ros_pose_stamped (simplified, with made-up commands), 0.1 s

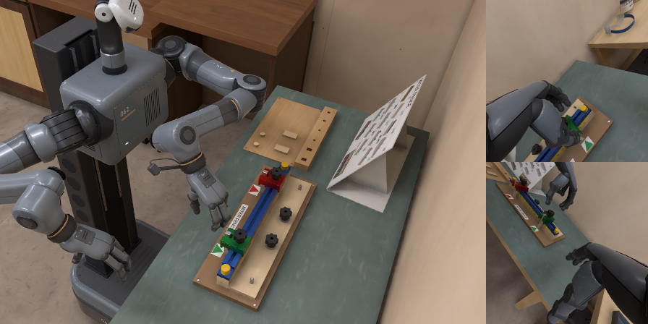R 339 -421 182, 0 0 -100, 91 42 0, 96, tips 17 -13 122, 29 106 123, 6 107 125, -18 107 121. L 479 -189 201, 0 0 -100, -98 18 0, 52, tips 17 -13 124, 27 -81 125, 6 -81 125, -13 -40 67. Camera 907 -858 1179, -32 64 -70, 86 50 6
right_pose: {position: {x: 0.3386, y: -0.4209, z: 0.1819}, orientation: {x: 0.537, y: 0.843, z: -0.002, w: 0.000}}
right_gripper: {position: 0.0960}
right_thumb: {thumb_x: 0.0169, thumb_y: -0.0128, thumb_z: 0.1219}
right_index: {index_x: 0.0291, index_y: 0.1060, index_z: 0.1235}
right_middle: {middle_x: 0.0056, middle_y: 0.1071, middle_z: 0.1246}
right_ring: {ring_x: -0.0180, ring_y: 0.1069, ring_z: 0.1211}
left_pose: {position: {x: 0.4785, y: -0.1889, z: 0.2006}, orientation: {x: -0.641, y: 0.767, z: 0.001, w: 0.003}}
left_gripper: {position: 0.0520}
left_thumb: {thumb_x: 0.0165, thumb_y: -0.0126, thumb_z: 0.1238}
left_index: {index_x: 0.0267, index_y: -0.0811, index_z: 0.1246}
left_middle: {middle_x: 0.0056, middle_y: -0.0812, middle_z: 0.1247}
left_ring: {ring_x: -0.0131, ring_y: -0.0399, ring_z: 0.0668}

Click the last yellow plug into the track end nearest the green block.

finished: true
